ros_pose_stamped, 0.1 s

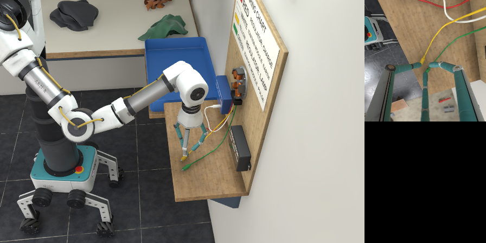R 623 -313 913, -1 0 -100, 74 -68 -1, 24, tips 0 -19 200, 16 9 199, -16 9 200. Base. Camera 604 -1173 1944, 0 69 -72, 100 4 3
pose: {position: {x: 0.6230, y: -0.3131, z: 0.9126}, orientation: {x: -0.915, y: -0.403, z: 0.004, w: 0.001}}
gripper: {position: 0.0244}
thumb: {thumb_x: 0.0000, thumb_y: -0.0187, thumb_z: 0.1996}
index: {index_x: 0.0161, index_y: 0.0092, index_z: 0.1995}
middle: {middle_x: -0.0160, middle_y: 0.0094, middle_z: 0.1996}
base: {forward: 0.0000, left: 0.0000, turn_left: 0.000}

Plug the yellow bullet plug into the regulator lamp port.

pose: {position: {x: 0.6242, y: -0.3061, z: 0.8981}, orientation: {x: -0.883, y: -0.469, z: 0.001, w: -0.002}}
gripper: {position: 0.0248}
thumb: {thumb_x: 0.0000, thumb_y: -0.0193, thumb_z: 0.1996}
index: {index_x: 0.0158, index_y: 0.0099, index_z: 0.1992}
middle: {middle_x: -0.0163, middle_y: 0.0095, middle_z: 0.1997}
base: {forward: 0.0000, left: -0.0001, turn_left: 0.000}
